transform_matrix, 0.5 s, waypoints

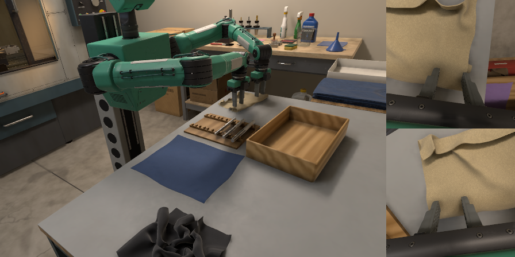R 481 204 31, 0 -1 -100, 35 94 -1, 38. L 541 365 30, 1 0 -100, 34 94 0, 39. Base. Camera 858 -877 514, -45 76 -48, 87 48 -6
right matrix: -0.937 0.349 0.001 0.481 0.349 0.937 -0.010 0.204 -0.005 -0.009 -1.000 0.031; gripper: 0.038
left matrix: -0.939 0.344 0.006 0.541 0.344 0.939 -0.005 0.365 -0.008 -0.002 -1.000 0.030; gripper: 0.039
base: 0.000 0.000 0.000

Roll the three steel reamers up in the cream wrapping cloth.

right matrix: -0.936 0.352 0.000 0.503 0.352 0.936 -0.011 0.195 -0.004 -0.010 -1.000 0.029
left matrix: -0.937 0.348 0.005 0.563 0.348 0.937 -0.007 0.357 -0.007 -0.004 -1.000 0.029; gripper: 0.038
